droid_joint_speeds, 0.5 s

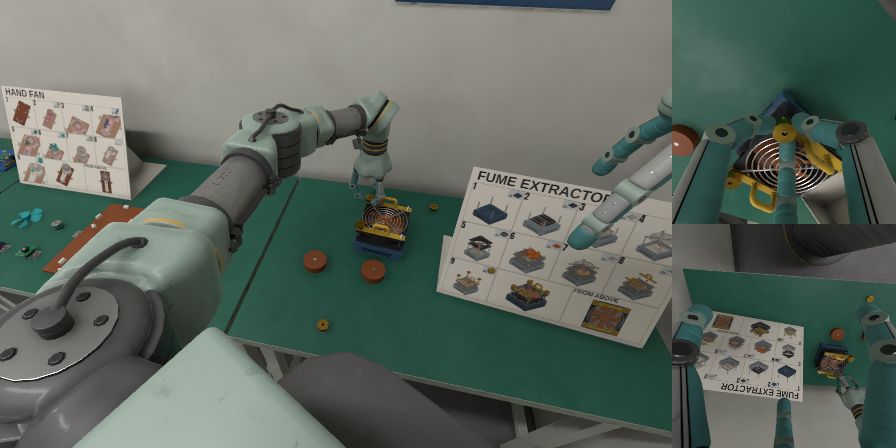R joints 117 20 -85 92 -109 128 121, 449 -55 433, 0 0 -100, 0 100 0, 142, tips 0 -82 147, 71 41 147, -71 41 147. L joints 81 34 -90 46 -121 96 -15, 638 364 97, 1 0 -100, 100 2 1, 19, tips 0 17 146, 12 -10 146, -18 -6 146. Torso joints 389. Base. Head 38 46. Camera 91 52 645, 54 43 -72, 62 -79 0

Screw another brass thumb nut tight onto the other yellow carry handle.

[0.00, 0.00, 0.00, 0.00, 0.00, 0.00, 0.00, 0.00, 0.000, 0.000, 0.000, 0.000, 0.000, 0.000, 0.000, 0.000, 0.000, 0.00, 0.00, -0.01, -0.01, 0.01, 0.00, -0.08, 0.98, 0.000, -0.008, -0.004, -0.006, 0.014, -0.008, 0.011, 0.000, -0.007, 0.000, 0.000, 0.000, 0.000, 0.00, 0.00]
